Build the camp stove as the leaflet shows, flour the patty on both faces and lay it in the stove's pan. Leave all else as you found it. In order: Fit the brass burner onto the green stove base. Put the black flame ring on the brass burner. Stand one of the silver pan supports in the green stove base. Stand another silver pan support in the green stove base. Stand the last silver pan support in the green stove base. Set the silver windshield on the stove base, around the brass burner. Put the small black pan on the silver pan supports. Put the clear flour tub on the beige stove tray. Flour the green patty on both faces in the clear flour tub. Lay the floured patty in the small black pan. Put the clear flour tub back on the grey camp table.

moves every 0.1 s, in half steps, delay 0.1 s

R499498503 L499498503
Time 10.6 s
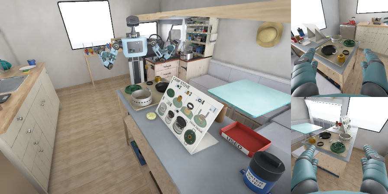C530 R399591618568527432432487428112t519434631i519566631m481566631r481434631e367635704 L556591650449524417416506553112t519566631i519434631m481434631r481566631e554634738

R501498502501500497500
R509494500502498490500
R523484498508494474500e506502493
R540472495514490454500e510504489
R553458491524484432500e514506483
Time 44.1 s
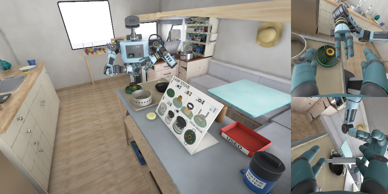C530 R475611570584526548542413474095t519445631i519555631m481547632r481453632e392622606 L487600564414550491469461587112t519566631i519434631m481434631r481566631e565616624

R497496503498498496500 L460522498
L467518500
L478510501
L489504500
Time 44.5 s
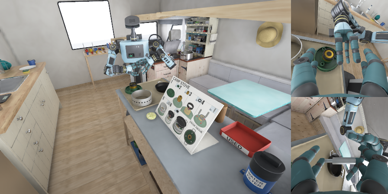C530 R475611571584524549540412476095t519445631i519555631m481547632r481453632e392622607 L481603564414550491469461587112t519566631i519434631m481434631r481566631e562618623

hold
hold
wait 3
R501500502 L498498505
hold
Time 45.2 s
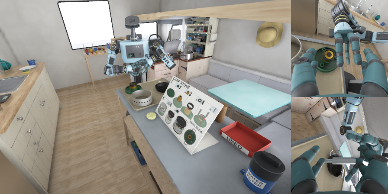C530 R475611571584524549540412475095t519445631i519555631m481547632r481453632e392622607 L480604564414550491469462587112t519566631i519434631m481434631r481566631e561619623

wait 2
Lm500502499r500498499
Lm500506501r500494501
Lm500519505r500481505
Lm500519504r500481504
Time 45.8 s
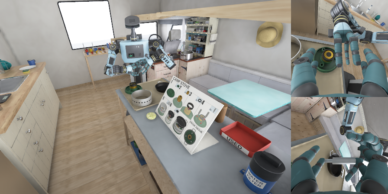C530 R475611571584524549540412475095t519445631i519555631m481547632r481453632e393622606 L480604564414550491469461587112t519566631i519434631m481436631r481564631e561619623

Lm500519504r500481504
Lm500520502r500480502
Lm500520501r500480501
Lm500520499r500480499
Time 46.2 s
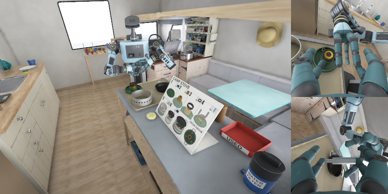C530 R475611571584524549540412475095t519445631i519555631m481547632r481453632e393622606 L480604564414550491469462587112t519566631i519434631m481457636r481543636e561619623

Lm500519498r500481498
Lm500519497r500481497
Lm500519495r500481495
Lm500517495r500483495
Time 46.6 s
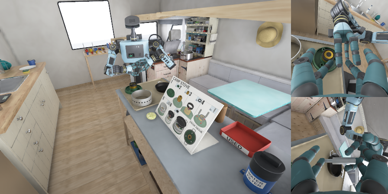C530 R475611571584524549540412475095t519445631i519555631m481547632r481453632e393622606 L480604564414550491469462587112t519566631i519434631m481479635r481521635e561619623

Lm500515494r500487495
Lm500518493r500484493
Rt500498500i500502500m500508500r500491500 Lr500483493
Rm500509500r500490499
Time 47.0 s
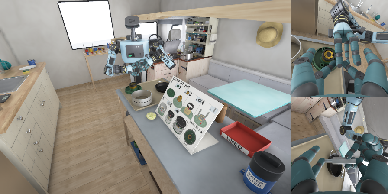C530 R475611571584524549540412476095t519445631i519555631m481547632r481453632e393622607 L480604564414550491469462587112t519566631i519434631m481486633r481513632e561619623

Rm500510499r500488499 Lr500483493
Rm500509499r500490499
Rm500504500r500496500
Rm500501500
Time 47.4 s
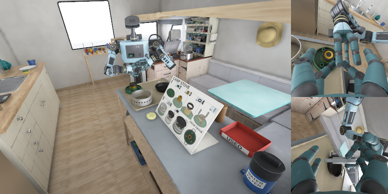C530 R475611571584524549540412476098t519443631i519557631m481556631r481443631e393622606 L480604564414550491469462587112t519566631i519434631m481486633r481512632e561619623

Rr500502500
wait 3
R478492490
R457488478501502502500
R435488463504506500500
R426494457511512500500 L496498502
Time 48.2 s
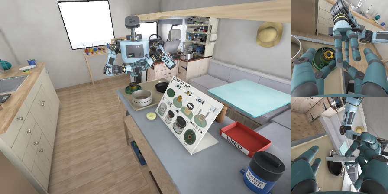C530 R472610569584524549540412475099t519443631i519557631m481557631r481443631e392621606 L480604564414550491469462587112t519566631i519434631m481486633r481512632e561619623

R428506456519522498500 L492498497498496496500
R436518461525530497500e458508523 L485498491498494495500
R442526465530536498500 L476498485496490491500e480494476
R448530467531538497500 L467498480496488486500
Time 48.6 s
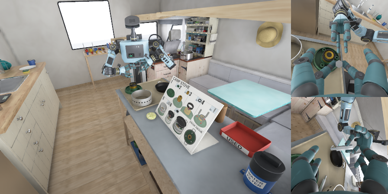C530 R461611561589519542536414463099t519443631i519557631m481557631r481443631e386621608 L479604563415551490467462587112t519566631i519434631m481486633r481512632e561618622

R448532468531538497500 L459498472494486483500
R450532468531538497500 L453496469494482481500
R450532468532538499500 L452496467491480480500
R450530468532538499500 L449496466491480480500
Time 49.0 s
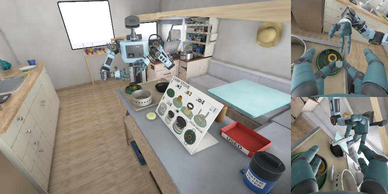C530 R452616555596512524524423441099t519443631i519557631m481557631r481443631e379624614 L473604559421558482457468585112t519566631i519434631m481486633r481512632e557616616

R450530468531538497500 L449500466491480480500
R450530468531538497500 L449504466493480479500
R450530468531538497500 L449510466493480479500
R452530467531538497500 L449518466493480479500
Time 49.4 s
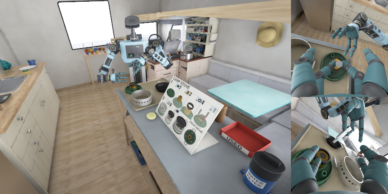C530 R444621549600507505508435424099t519443631i519557631m481557631r481443631e375627621 L464604552431566471445478580112t519566631i519434631m481486633r481512632e550612609

R452530467532538499500 L449528466491480480500
R452530467532538499500 L449538466491480480500
R452530467532538499500 L452548467491482480500
R453530469531538497500 L456554470492482482500
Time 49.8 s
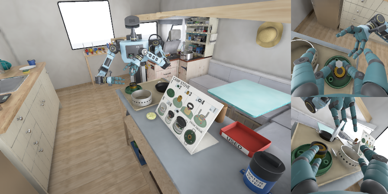C530 R435626542598507484489451414099t519443631i519557631m481557631r481443631e371629627 L456609546443572461434488574112t519566631i519434631m481486633r481512632e542609603

R453528469531538497500 L464554474493486485500
R455528468531538497500 L472550482494488487500
R455528468532538499500 L481542487496492491500
R455528468532538499500 L488532492498494495500
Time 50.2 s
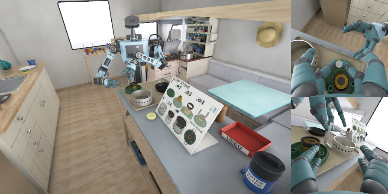C530 R427631536593510465469468410099t519443631i519557631m481557631r481443631e368629632 L449618541454576454427497568112t519566631i519434631m481486633r481512632e534609601

R454526466531540497500e476490515 L494518496498496496500
R454528466531540497500
R455528468531538497500
R457526469530536498500
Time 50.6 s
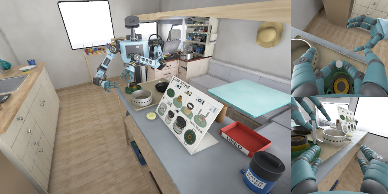C530 R419636530583516447449485415099t519443631i519557631m481557631r481443631e365628635 L447622539457576452425500566112t519566631i519434631m481486633r481512632e532610601

R464520474526530499500
R473516479520524500500
R484508490511516500500
R491502495504508500500
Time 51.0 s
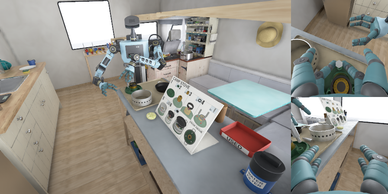C530 R412641524573525436435499424099t519443631i519557631m481557631r481443631e362625636 L447622539458576451425501566112t519566631i519434631m481486633r481512632e532610601

R498500501
hold
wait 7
R505498502 L503498503
hold
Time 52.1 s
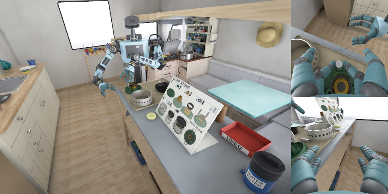C530 R411641524571526434432501427099t519443631i519557631m481557631r481443631e361625636 L447622539458576451425501566112t519566631i519434631m481486633r481512632e532610601

hold
hold
hold
L512508512
L520518520501500502500
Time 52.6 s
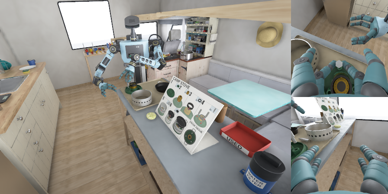C530 R411641524571526434432501427099t519443631i519557631m481557631r481443631e361625636 L447622539458576451425501566112t519566631i519434631m481486633r481512632e532610601

L520528520
L512534512
L505538506
L503540503
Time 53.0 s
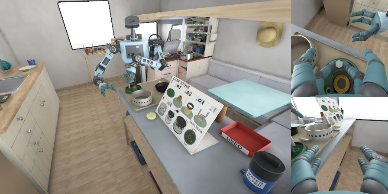C530 R411641524571526435432501427099t519443631i519557631m481557631r481443631e361625636 L450626542457576452425500566112t519566631i519434631m481486633r481512632e535613604

L502542504e507510510
L503540503
L503528503
hold
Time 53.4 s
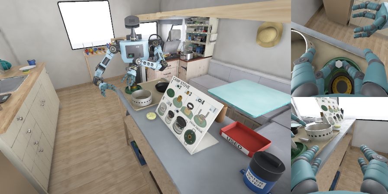C530 R411641523571526434432501427099t519443631i519557631m481557631r481443631e361625636 L450632542457576452425500566112t519566631i519434631m481486633r481512632e536615606

hold
hold
hold
Lm500489500r500510500
Lm500491499r500509499
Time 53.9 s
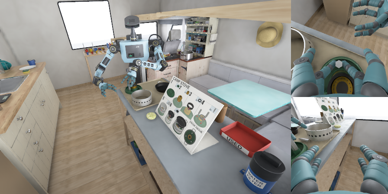C530 R411642524571526434432501427099t519443631i519557631m481557631r481443631e361625636 L450635542457576452425500566112t519566631i519434631m481486633r481512632e537616606

Lr500507498
Lm500490499r500509499
Lm500492499r500510500
Lm500494499r500508500
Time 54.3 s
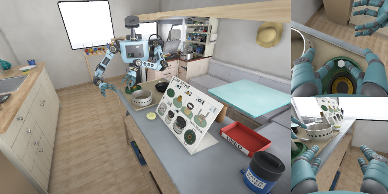C530 R411642523571526434432501427099t519443631i519557631m481557631r481443631e361625636 L450635542457576452425500566112t519566631i519434631m481477632r481520631e537616606

Lm500498499
hold
hold
hold
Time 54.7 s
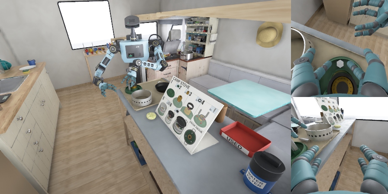C530 R411641524571526434432501427099t519443631i519557631m481557631r481443631e361625636 L450635542457576452425500566112t519566631i519434631m481472631r481528631e537616606

hold
L501476502t500489500i500511500m500472500r500527500
L501450502
L501418502i500509500
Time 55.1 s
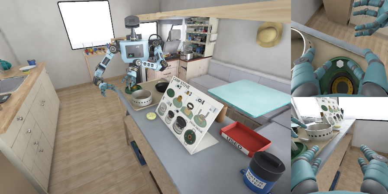C530 R411642524571526434432501427099t519443631i519557631m481557631r481443631e361625636 L450634542457576452425500566112t519564631i519435631m481469632r481531632e536616606

L503400501502498499500
L514414498508486499500r500505499
L527442492514474498500
L536472488521464497500
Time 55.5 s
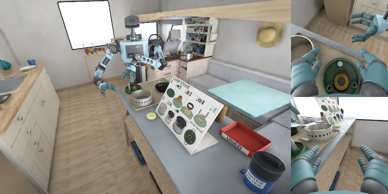C530 R411641524571526434432501427099t519443631i519557631m481557631r481443631e361625636 L451620542458577452424499565095t519555631i519444631m481445631r481554631e534610602

L542486486523460496500e486476484
L544494485523460496500e489476485
L542496486523460496500
L542498486523460496500
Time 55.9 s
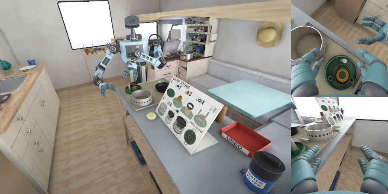C530 R411642523571526434432501427099t519443631i519557631m481557631r481443631e361625636 L457617539470584454412493547095t519555631i519444631m481444631r481555631e532606599

L542498486523458496500
L544498485523458496500
L542498486523460496500
L544498485523460496500
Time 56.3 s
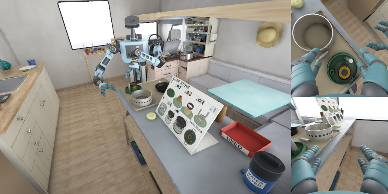C530 R411641524571526434432501427099t519443631i519557631m481557631r481443631e361625636 L464617536482590460403490523095t519555631i519444631m481444631r481555631e529603598

L542498486523460496500
L542498486523460496500
L544498485523460496500
L544498485523460496500
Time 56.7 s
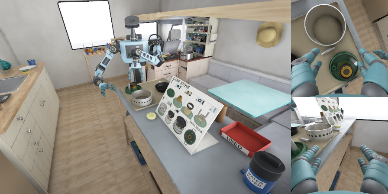C530 R411641523571526434432501427099t519443631i519557631m481557631r481443631e361625636 L471617534491595470400491499095t519555631i519444631m481444631r481555631e527600596

L544500485523458496500
L544512485523458496500
L542532486523460496500
L538566487521466497500
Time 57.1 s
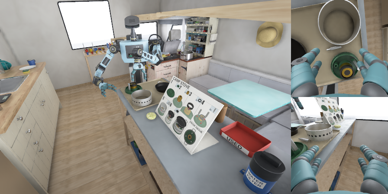C530 R411641524571526434432501427099t519443631i519557631m481557631r481443631e361625636 L478618531499598482404494474095t519555631i519444631m481444631r481555631e523595594

L533596490516472497500
L522616495511480500500e497530508
L514618498
L509602500
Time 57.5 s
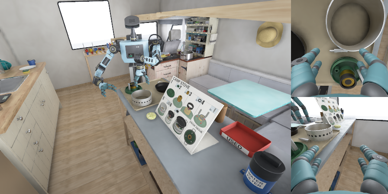C530 R411642523571526434432501427099t519443631i519557631m481557631r481443631e361625636 L483632529503600493410500457095t519555631i519444631m481444631r481555631e522597595

L503578503500498500500
L502548504
hold
hold
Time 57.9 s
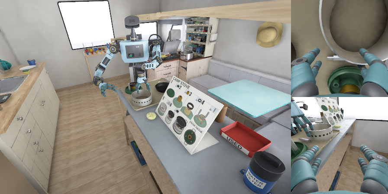C530 R411641524571526434432501427099t519443631i519557631m481557631r481443631e361625636 L484646528503600494411500455095t519555631i519444631m481444631r481555631e522602597

hold
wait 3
L502500504
L502506504
L502510504
